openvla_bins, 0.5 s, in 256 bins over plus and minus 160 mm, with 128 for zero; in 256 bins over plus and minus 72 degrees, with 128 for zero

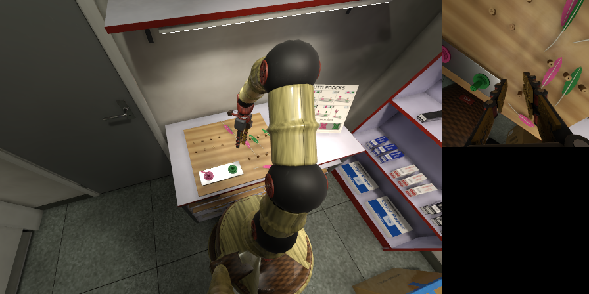R 108 -24 943, -2 70 71, 57 -58 59, 32. Camera 902, 0 -52 -85

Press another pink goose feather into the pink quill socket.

164 116 177 151 155 154 61
